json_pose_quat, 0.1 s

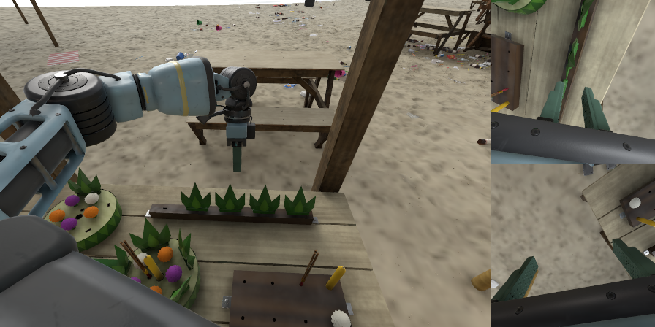R 325 -327 336, 0 0 -100, 0 100 0, 110. L 541 218 178, -27 -10 -96, 88 37 -29, 28. Base. Head 23 42. Camera 153 32 570, 68 29 -67, 39 -92 0
{"right": {"position": [0.325, -0.327, 0.336], "rotation": [0.001, 0.000, 1.000, 0.000], "gripper": 0.110}, "left": {"position": [0.541, 0.218, 0.178], "rotation": [0.085, -0.549, -0.823, 0.117], "gripper": 0.028}, "base": [0.000, 0.000, 0.000], "head": [0.396, 0.734]}

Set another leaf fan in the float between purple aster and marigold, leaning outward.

{"left": {"position": [0.556, 0.167, 0.173], "rotation": [0.084, -0.558, -0.817, 0.118]}}
